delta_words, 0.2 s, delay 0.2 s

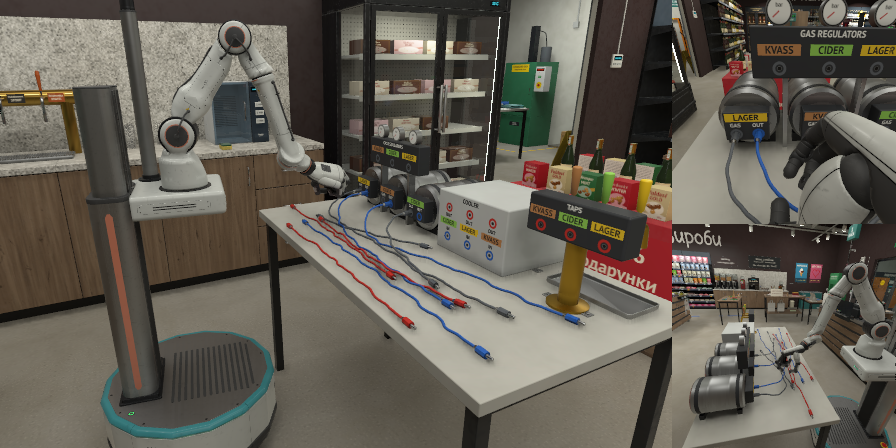R -23 454 1758, 4 81 58, 99 -12 10, 15, tips 24 41 155, 24 93 156, 8 61 105, -14 58 93, -30 56 85. Base. Camera 1362, 0 32 95, 100 1 0

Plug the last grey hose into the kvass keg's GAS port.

R left 14 down 18 near 28 tipnear 4 ccw 17 tipleft 2 close 1t500500500i500500500m500500500r500500499l500500500 B500500500
